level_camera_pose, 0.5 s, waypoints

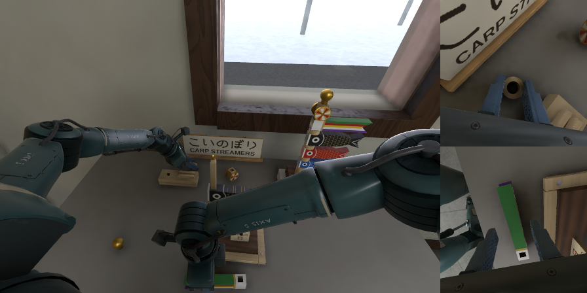R -29 523 182, 6 100 0, 1 0 100, 48. L -108 575 592, 51 82 25, 43 0 -90, 27. Base. Camera 594, 0 63 78, 100 0 0
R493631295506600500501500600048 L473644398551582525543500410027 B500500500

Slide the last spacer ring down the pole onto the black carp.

L475622391553582521537500407000
